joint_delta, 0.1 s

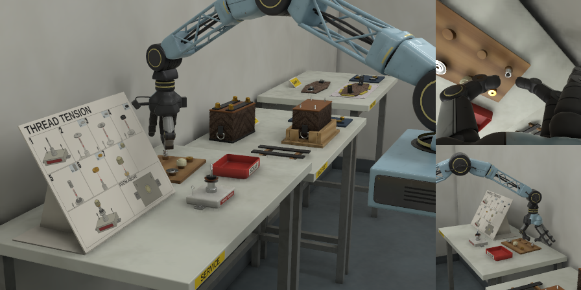R joints 17 61 4 59 -5 60 38, 909 -223 53, 0 -1 -100, 64 -77 0, 27, tips 0 -27 157, 30 124 157, 0 24 160, -30 122 159. Torso joints 533. Camera -93 1389 578, 44 -86 -27, -89 -46 0

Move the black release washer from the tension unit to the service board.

R518470521541480489468501t500500500i500500501m500501500r500503497
